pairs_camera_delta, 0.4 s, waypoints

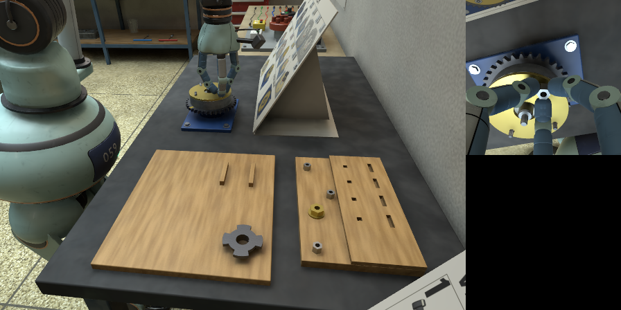R -29 -155 756, 2 82 57, -78 37 -51, 12, tips 0 -13 146, 12 7 146, -13 7 146. Base. Camera 1246, -3 -82 -57

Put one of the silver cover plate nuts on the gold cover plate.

position x=+1 y=-1 z=-2 rotation rx=-1.3 ry=-44.6 rz=-30.9 grip=+5 thumb thumb_x=+0 thumb_y=-2 thumb_z=+0 index index_x=+2 index_y=+1 index_z=+0 middle middle_x=-1 middle_y=+1 middle_z=-1 | base forward=+0 left=+0 turn_left=+0.0
